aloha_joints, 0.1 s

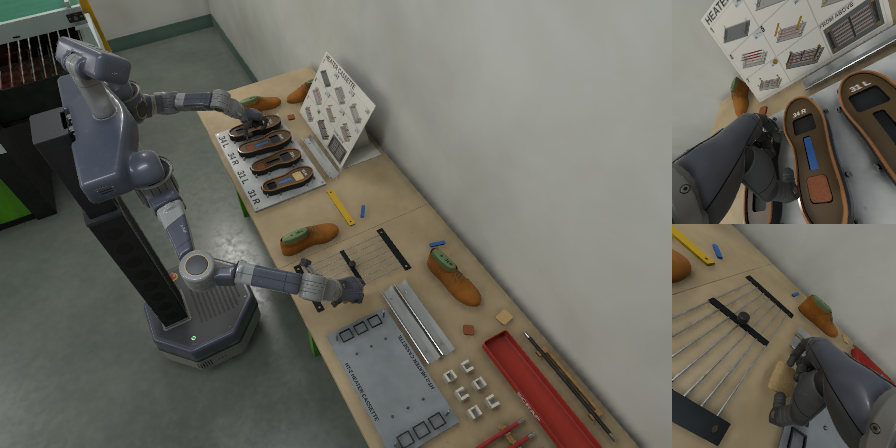R joints 81 79 -89 44 112 -55 -52, 475 -645 905, 3 0 -100, 100 7 3, 27, tips 16 18 107, 16 75 107, 7 44 69, -10 41 61, -22 40 55. L joints 53 57 -83 109 28 -88 59, 501 202 924, -1 -1 -100, -97 -23 1, 26, tips 16 -18 107, 16 -75 108, 6 -43 74, -10 -40 66, -22 -39 59. Torso joints 587. Base. Camera 164 -1225 2129, 27 55 -79, 89 -46 -2
[0.921, 0.988, -1.444, 1.895, 0.487, -1.528, 1.027, 0.27, 0.016, -0.018, 0.107, 0.016, -0.075, 0.108, 0.006, -0.043, 0.074, -0.010, -0.040, 0.066, -0.022, -0.039, 0.059, 1.420, 1.371, -1.561, 0.767, 1.948, -0.955, -0.914, 0.28, 0.016, 0.018, 0.107, 0.016, 0.075, 0.107, 0.007, 0.044, 0.069, -0.010, 0.041, 0.061, -0.022, 0.040, 0.055, 0.587, 0.000, 0.000, 0.000]

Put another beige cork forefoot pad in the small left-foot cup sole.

[0.786, 1.023, -1.351, 1.699, 0.424, -1.600, 1.188, 0.27, 0.016, -0.018, 0.107, 0.016, -0.076, 0.108, 0.006, -0.043, 0.074, -0.010, -0.041, 0.065, -0.021, -0.039, 0.060, 1.468, 1.428, -1.598, 0.977, 1.956, -0.964, -0.844, 0.24, 0.017, 0.020, 0.106, 0.016, 0.072, 0.107, 0.007, 0.044, 0.069, -0.010, 0.041, 0.061, -0.021, 0.040, 0.055, 0.588, 0.000, 0.000, 0.000]
